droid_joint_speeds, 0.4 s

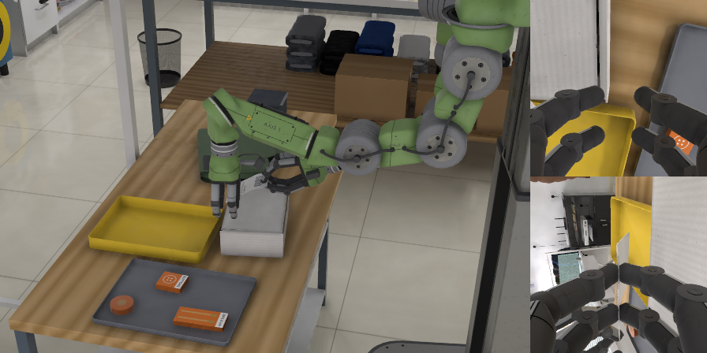R joints -47 -26 24 101 105 64 46, 498 -5 159, 94 0 -34, -34 1 -94, 0, tips 18 -5 146, 18 6 146, -18 5 146, -18 -6 146. L joints -9 14 49 44 51 -136 -30, 582 118 146, 0 0 -100, 0 100 0, 22, tips 19 19 147, 18 -19 147, -18 -19 147, -18 19 147. Torso joints 747. Base. Camera 343 1667 1141, 8 -86 -50, -100 -9 -1

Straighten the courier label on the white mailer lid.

[0.01, -0.05, -0.07, -0.03, 0.01, -0.06, 0.11, 1.00, 0.000, 0.000, 0.000, 0.000, 0.000, 0.000, 0.000, 0.000, 0.000, 0.000, 0.000, 0.000, -0.34, 0.22, -0.10, -0.25, -0.06, 0.12, 0.27, 0.82, 0.000, 0.000, 0.000, 0.000, 0.000, 0.000, 0.000, 0.000, 0.000, 0.000, 0.000, 0.000, 0.000, 0.000, 0.002, 0.000]
